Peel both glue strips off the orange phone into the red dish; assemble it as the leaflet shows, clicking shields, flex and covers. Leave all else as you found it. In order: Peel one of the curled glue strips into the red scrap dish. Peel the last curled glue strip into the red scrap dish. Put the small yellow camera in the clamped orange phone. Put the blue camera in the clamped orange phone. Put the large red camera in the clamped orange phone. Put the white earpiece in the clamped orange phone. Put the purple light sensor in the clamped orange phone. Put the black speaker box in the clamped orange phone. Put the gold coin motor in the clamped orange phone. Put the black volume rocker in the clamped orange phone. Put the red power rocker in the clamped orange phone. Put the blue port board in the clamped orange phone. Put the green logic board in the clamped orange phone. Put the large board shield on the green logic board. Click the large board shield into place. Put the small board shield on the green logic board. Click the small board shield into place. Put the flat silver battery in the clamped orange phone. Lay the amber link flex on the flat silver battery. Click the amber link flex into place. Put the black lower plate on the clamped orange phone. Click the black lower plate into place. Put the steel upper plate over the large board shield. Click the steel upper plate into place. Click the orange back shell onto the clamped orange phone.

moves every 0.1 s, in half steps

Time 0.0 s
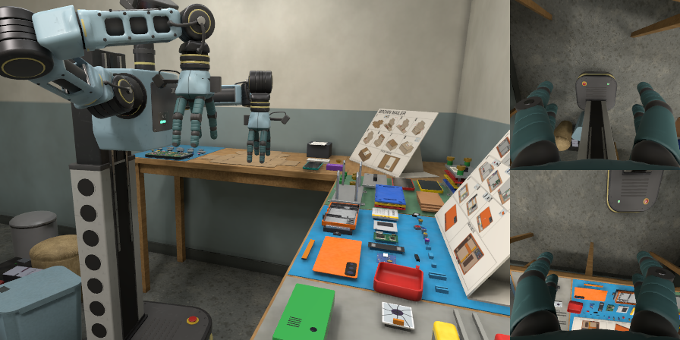C513 R468522432500600500517500599112t519434631i519566631m481566631r481434631e398481404 L503546515500600500483500401112t519566631i519434631m481434631r481566631e497500591

R498498501 L498500501
hold
hold
L499498504
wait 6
L496500501498500501500
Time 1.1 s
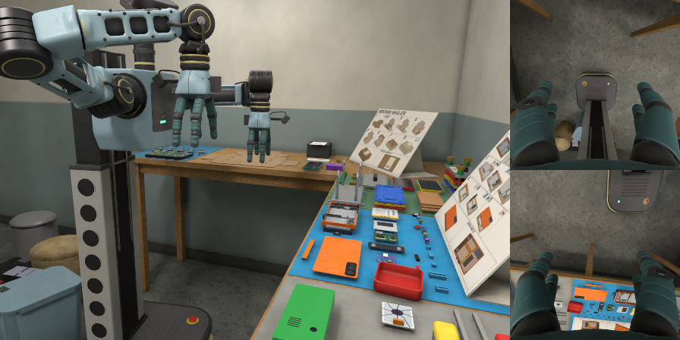C513 R468522432500600500517500599112t519434631i519566631m481566631r481434631e398481404 L503546516500600500483500401112t519566631i519434631m481434631r481566631e497500591

L488502497494502507500
L474504489485504517500e499512512
L456504480473506530500e499516525
L436498470457508544500e494528536
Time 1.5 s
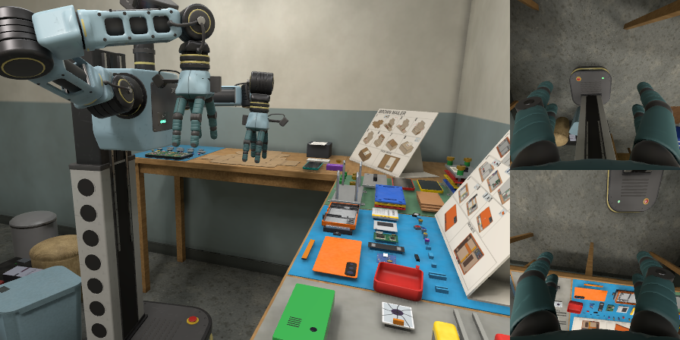C513 R468522432500600500517500599112t519434631i519566631m481566631r481434631e398481404 L498547513490599491482490402112t519566631i519434631m481434631r481566631e496502593

L419484461442506559500e491538549
L409460453427502569500e486546560
L413430447413492578500e479552571
L432392446401478583500e471552583
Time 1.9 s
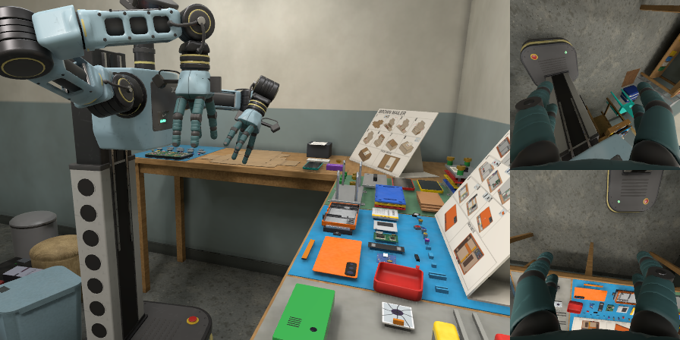C513 R468522432500600500517500599112t519434631i519566631m481566631r481434631e399481403 L484540504457578456492448415112t519566631i519434631m481434631r481566631e495508602

L467360454393462587500e460556593
L518336472390440590500e448558600
L582330497395418590500e437554603
L649350532407396591500e425546606
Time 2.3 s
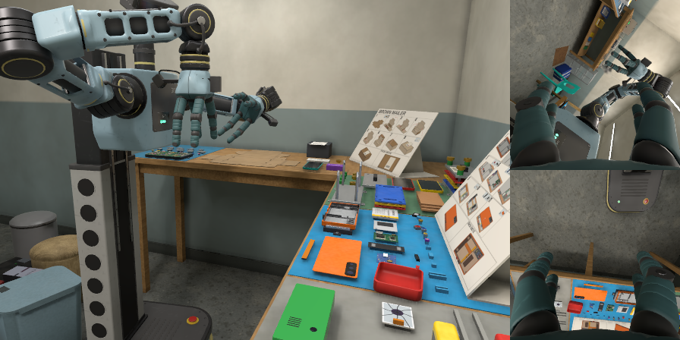C513 R468522432500600500517500599112t519434631i519566631m481566631r481434631e398481403 L484517498451524416538419455112t519566631i519434631m481434631r481566631e488516617

L704392572426376590500e415536607
L740456617453364591500e408522603
L743534657483358593500
L715614693514362599500e399494591
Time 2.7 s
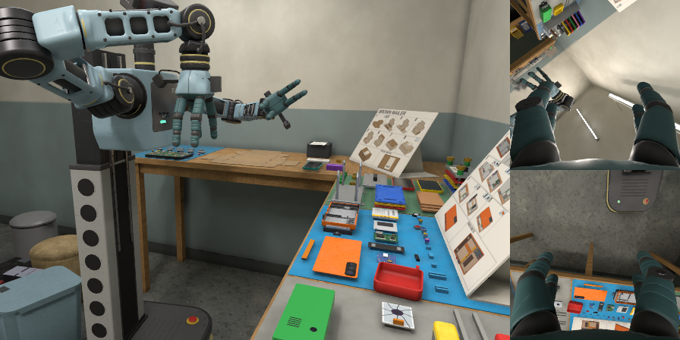C513 R468522432500600500517500599112t519434631i519566631m481566631r481434631e399481403 L525506516527486405581450531112t519566631i519434631m481434631r481566631e474519633

L657680717540374604500e397482582
R498500501 L579728727563394610500e401462573
L496744727578416617500e406448564
L437714732584436616500e416432550
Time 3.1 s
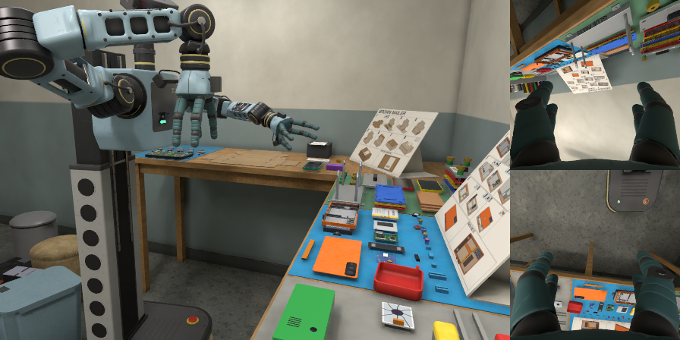C513 R468522432500600500517500599112t519434631i519566631m481566631r481434631e399481404 L539540552568542439572482567112t519566631i519434631m481434631r481566631e458515645

L409646734581448607500
L397570725573458597500
Re500500500 L391510702564468586500e439414519
L382474667553480579500e448420509
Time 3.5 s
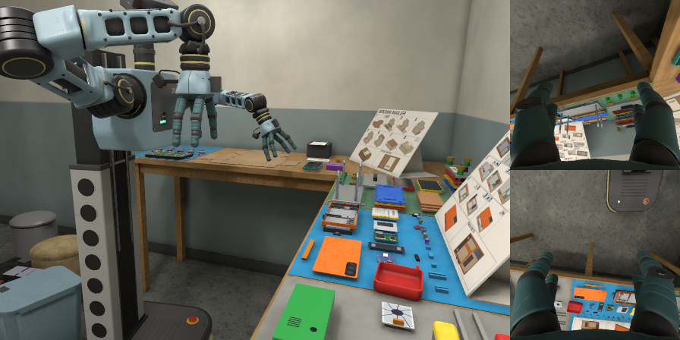C513 R468522432500600500517500599112t519434631i519566631m481566631r481434631e399481404 L523554587543588478562489577112t519566631i519434631m481434631r481566631e445501651

L379454631543490572500e456426502
L384444597535496563500e466434497
L396444569527500555500e474446495
L415450547519502545500e483458493
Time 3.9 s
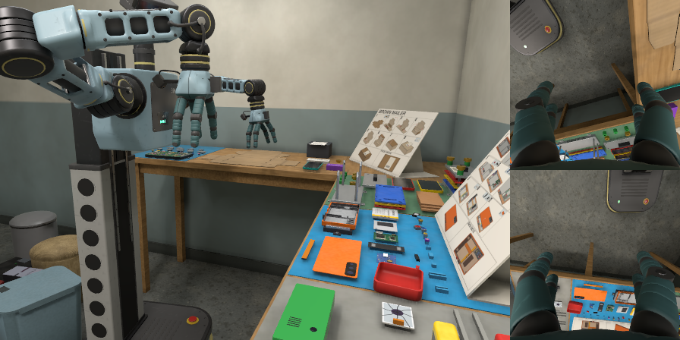C513 R468522432500600500517500599112t519434631i519566631m481566631r481434631e399481404 L507548602515599495563495578112t519566631i519434631m481434631r481566631e438489651

L438460531512504532500
L460474518507502521500
hold
hold
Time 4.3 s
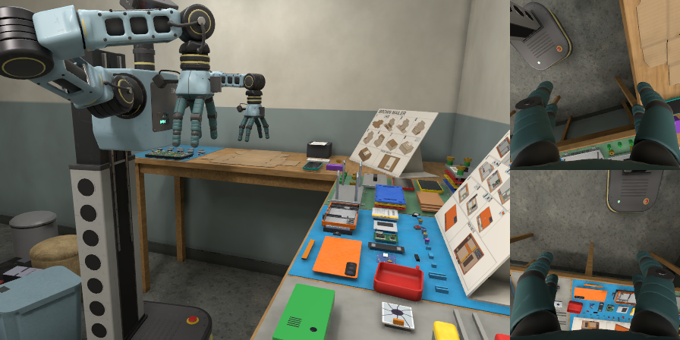C513 R468522432500600500517500599112t519434631i519566631m481566631r481434631e399481404 L498543606501600500564500577112t519566631i519434631m481434631r481566631e436485651

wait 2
L498498499
hold
R499500504t500509500i500491500m500491500r500509500
R501504513t500512500i500488500m500488500r500512500
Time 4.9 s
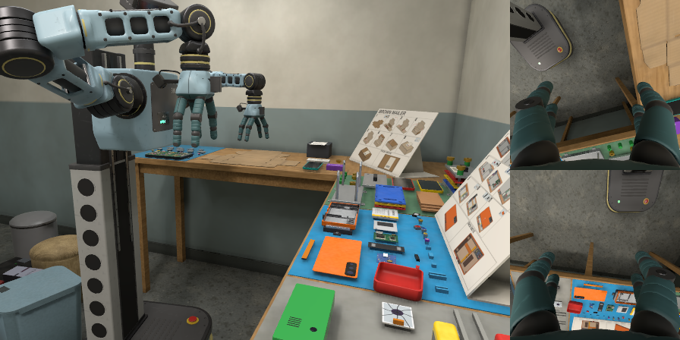C513 R468522432500600500517500599106t519440632i519561632m481561632r481439632e399481404 L498542606500600500564500577112t519566631i519434631m481434631r481566631e436485651

R505508526t500511500i500489500m500489500r500511500
R510514540t500511499i500490499m500490499r500510499
R513518551t500511499i500489500m500489500r500511500
R519520561t500511492i500489495m500489495r500511495
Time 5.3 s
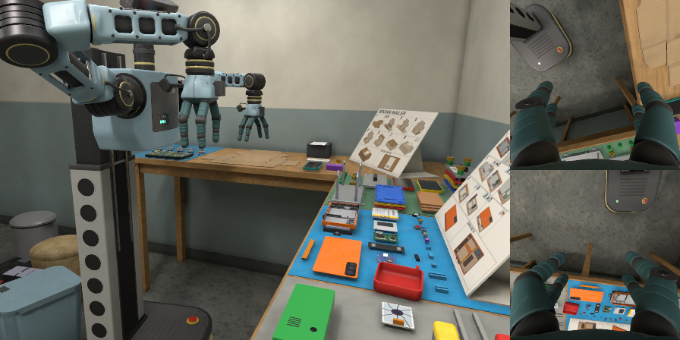C513 R470525438500600500517500599077t519455630i519548631m481548631r481452631e401476405 L498542606500600500564500577112t519566631i519434631m481434631r481566631e436485651

R520524572t500512487i500488489m500488489r500512489
R525528583t500506491i500493491m500493491r500507491
R528532595t500504494i500495492m500495492r500505492
R530536602t500501500i500497500m500497500r500503500
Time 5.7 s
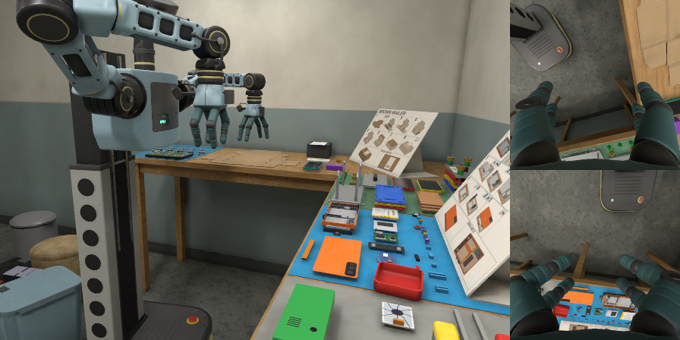C513 R474529451499600499517501599057t519464619i519537621m481537621r481463621e409465410 L498542606500600500564500577112t519566631i519434631m481434631r481566631e436485651

R529538605t500510497i500484497m500484497r500516497
R529538605t500502499i500497499m500497499r500503499e589454553
R530538603t500508497i500488495m500488495r500512495e596476545
R530536603t500495500i500506497m500506497r500494497e600496537
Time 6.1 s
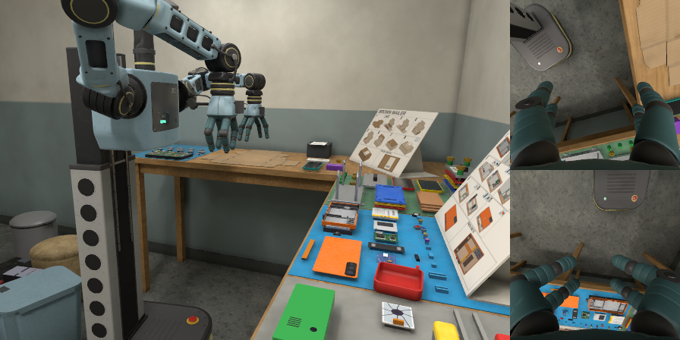C513 R479535468499600499517501599041t519471617i519527619m481527619r481473619e423457419 L498542606500600500564500577112t519566631i519434631m481434631r481566631e436485651

R529536599e601514532
R526532594e595524530
R522530585t500498500e588530528
R521526576e578530527
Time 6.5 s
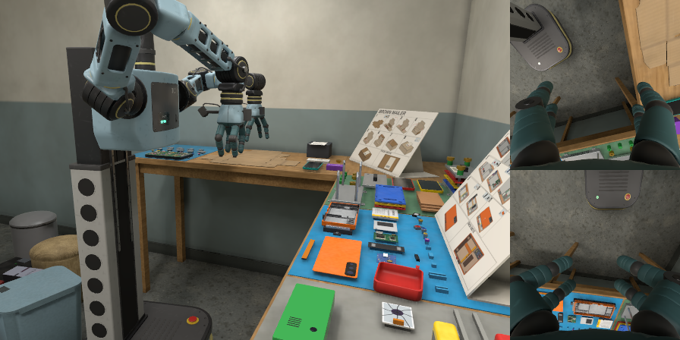C513 R483540481499600499517501599054t519465618i519535618m481535618r481465618e439459425 L498542606500600500564500577112t519566631i519434631m481434631r481566631e436485651

R518522565e568534523
R516520556e563546513
R514518547e560562502
R512514541e557574497
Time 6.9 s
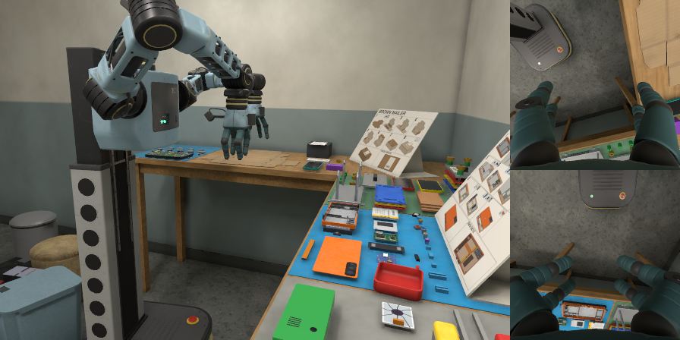C513 R486544492499600499517501599054t519465618i519535618m481535618r481465618e450465428 L498542606500600500564500577112t519566631i519434631m481434631r481566631e436485651

R508512531e547570494
R505506518e530550496
hold
R499500502501500498500
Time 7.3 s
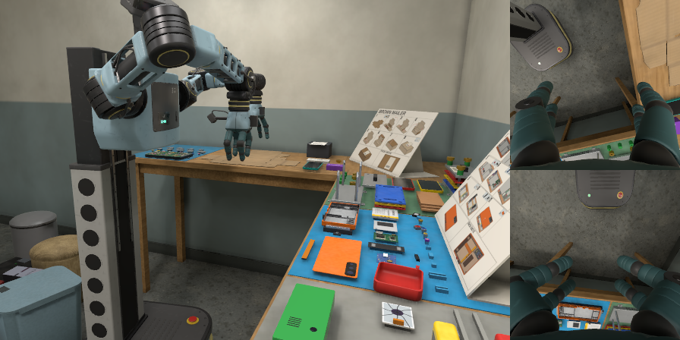C513 R488545495500600500517500599054t519465618i519535618m481535618r481465618e456474428 L498542606500600500564500577112t519566631i519434631m481434631r481566631e436485651

hold
hold
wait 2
R497498497
R495498496
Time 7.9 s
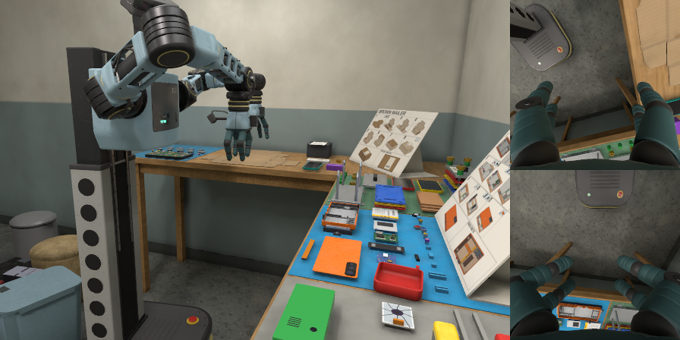C513 R488545495500600500517500599054t519465618i519535618m481535618r481465618e456474428 L498542606500600500564500577112t519566631i519434631m481434631r481566631e436485651

hold
hold
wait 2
B504500499
B512499496
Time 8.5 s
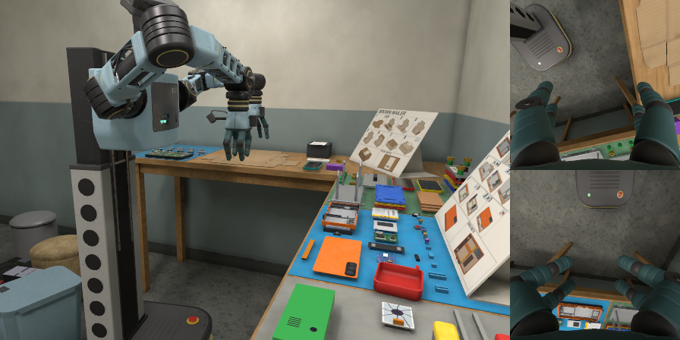C513 R487545495500600500517500599054t519465618i519535618m481535618r481465618e456474427 L498542606500600500564500577112t519566631i519434631m481434631r481566631e436485651

B522497492
B532496489
B540495486
B548494484
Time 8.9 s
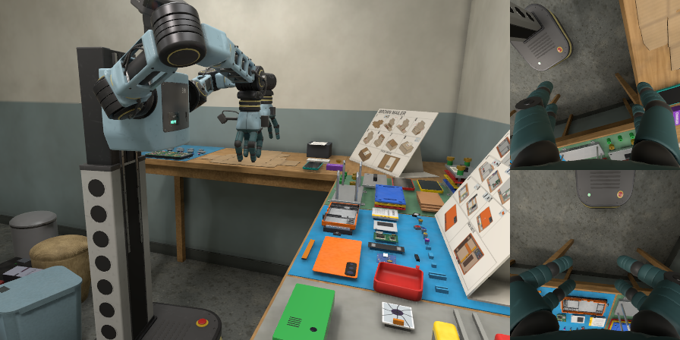C513 R498545489500600500520500598054t519465618i519535618m481535618r481465618e464474422 L512542600500600500566500575112t519566631i519434631m481434631r481566631e451485646

B554493482
B558493480
B560492479
B561492479
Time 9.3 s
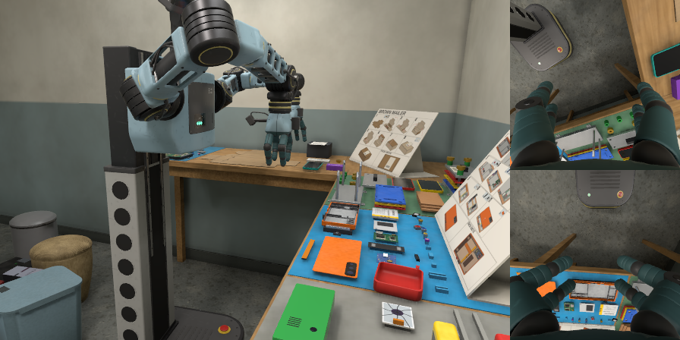C513 R518545477500600500525500597054t519465618i519535618m481535618r481465618e480474412 L538542587500600500570500571112t519566631i519434631m481434631r481566631e480485636

L496498499 B561492479
B558493480
B553493482
B546494484
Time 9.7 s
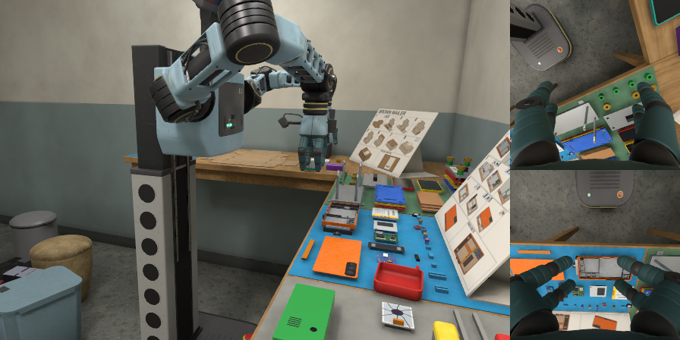C513 R538545463500600500531500595054t519465618i519535618m481535618r481465618e496474400 L565543571500600500574500567112t519566631i519434631m481434631r481566631e508485624

B539495486
B530497489
B520498493
B510499497
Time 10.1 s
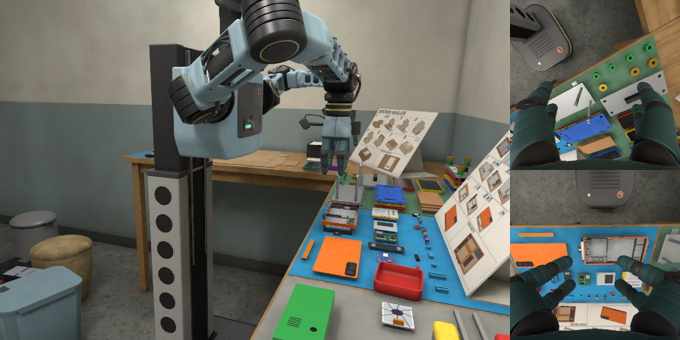C513 R548545454500600500534500594054t519465618i519535618m481535618r481465618e505474393 L578542562500600500576500565112t519566631i519434631m481434631r481566631e524484617

hold
hold
hold
hold
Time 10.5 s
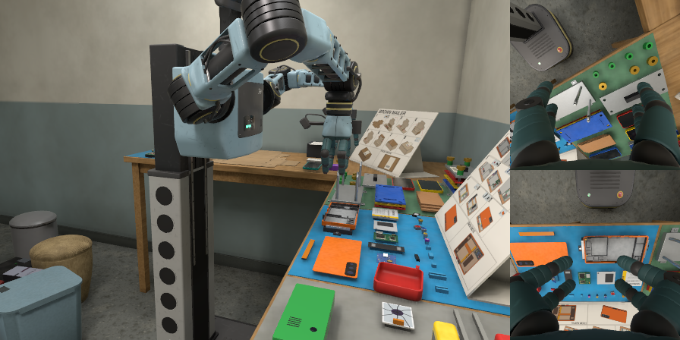C513 R548545455500600500534500594054t519465618i519535618m481535618r481465618e505474393 L578542562500600500576500565112t519566631i519434631m481434631r481566631e525485616

hold
hold
hold
hold
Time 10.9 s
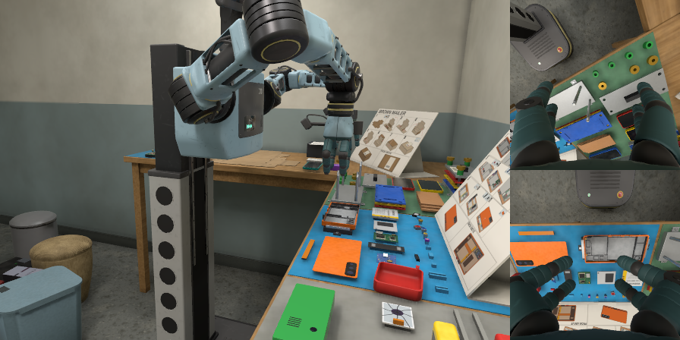C513 R549545454500600500534500594054t519465618i519535618m481535618r481465618e505474393 L579542562500600500576500565112t519566631i519434631m481434631r481566631e525485616

hold
hold
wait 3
R499500498
R499498489500506500500
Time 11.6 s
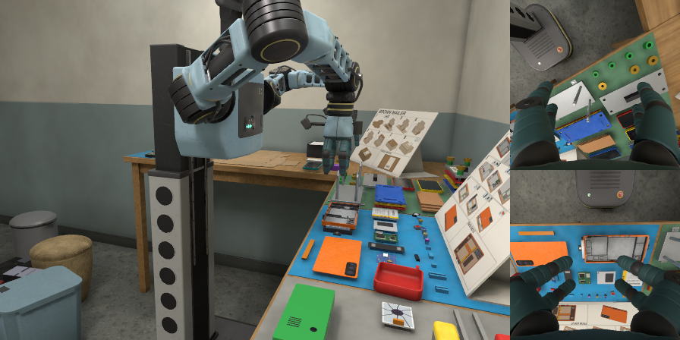C513 R549545454500600500534500594054t519465618i519535618m481535618r481465618e505474393 L579542562500600500576500565112t519566631i519434631m481434631r481566631e525485616

R503494474499514498500e485492494
R504490455499526498500e470484488
R505484435497536495500e457476484
R506478417498548493500e442472478
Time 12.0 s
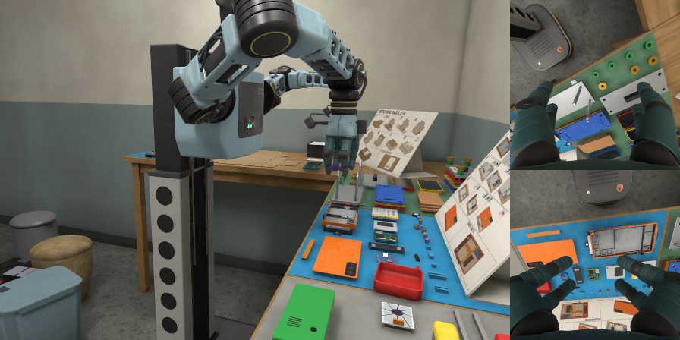C513 R550543447502600499547500588054t519465618i519535618m481535618r481465618e502472391 L579542562500600500576500565112t519566631i519434631m481434631r481566631e525485616

R504472402500560492500e426470476
R501466388505572491500e412470474
R496462379509582490500e398476472
R489458375516592488500e384486468
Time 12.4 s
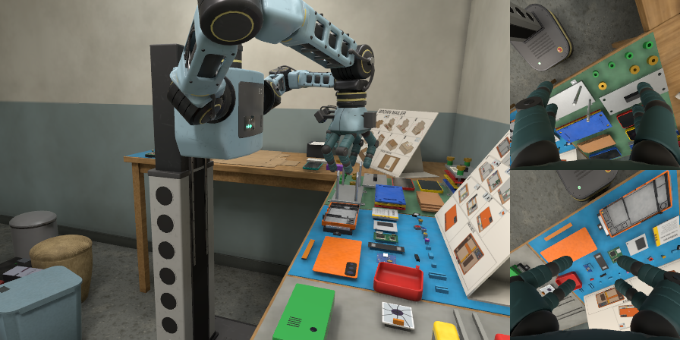C513 R551538430506600500577495564054t519465618i519535618m481535618r481465618e488468387 L579542562500600500576500565112t519566631i519434631m481434631r481566631e525485616

R480456376525598486500e374498470
R475458385535602485500e367516470
R472462399546604483500e367536472
R474468420559604483500e372558474
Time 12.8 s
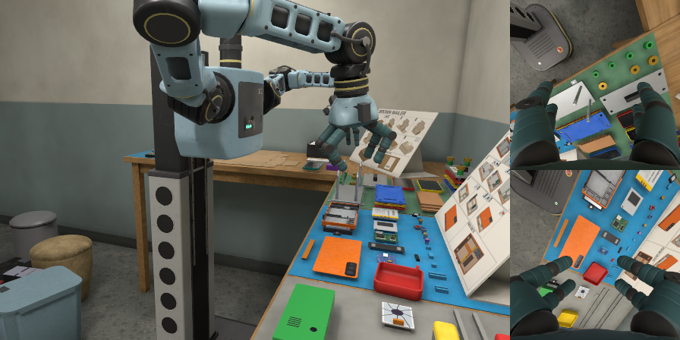C513 R547532412519597514597480510054t519465618i519535618m481535618r481465618e467469381 L579542562500600500576500565112t519566631i519434631m481434631r481566631e525485616

R478474444569600483500e385580475
R484486469576590488500e405604476
R488502491574574495500e429616479
R491522512567554504500e460628481
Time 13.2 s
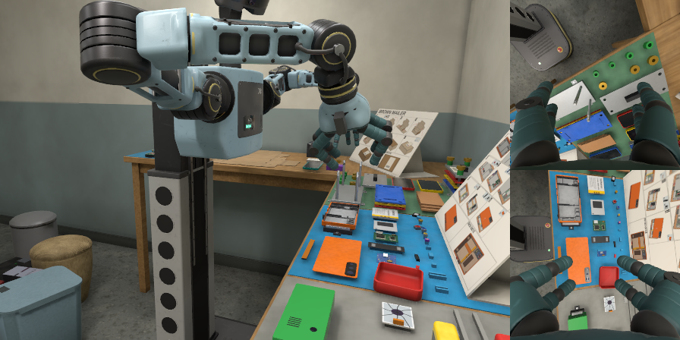C513 R545530407537585538588482455054t519465618i519535618m481535618r481465618e450485377 L579542562500600500576500565112t519566631i519434631m481434631r481566631e525485616

R498536537557536511500e493628479
R507542566547520517500e526632482
R515542597538506521500e559620487
R522534624529492522500e588606491
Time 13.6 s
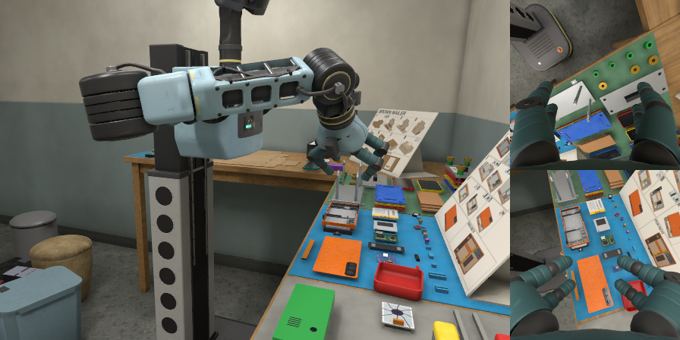C513 R547536417536575555582503443054t519465618i519535618m481535618r481465618e451505374 L579542562500600500576500565112t519566631i519434631m481434631r481566631e525485616

R523528643518482524500e615580496
R519520652506474524500e631552500
R508518652494470523500e637522506
R498516643480468521500e641498514
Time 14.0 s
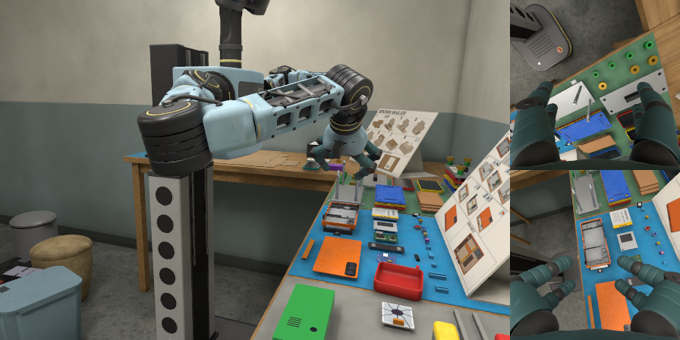C513 R549539438520576562587516453054t519465618i519535618m481535618r481465618e470516374 L579542562500600500576500565112t519566631i519434631m481434631r481566631e525485616

R489520625470470519500e639474523
R482524605460474516500e629456529
R478528581453478512500e614438531
R478530558448482509500e601428534
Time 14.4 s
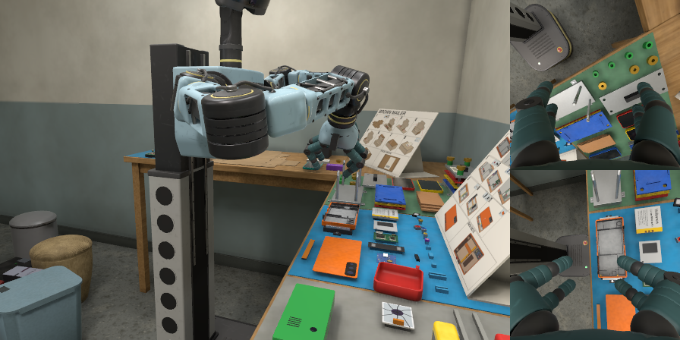C513 R546544458501589545592516464054t519465618i519535618m481535618r481465618e491511378 L579542562500600500576500565112t519566631i519434631m481434631r481566631e525485616

R478530534447486506500e586422540
R484528514448490502500e572424540
R487526501451492499500e558430539
R490522491457496499500e544438535
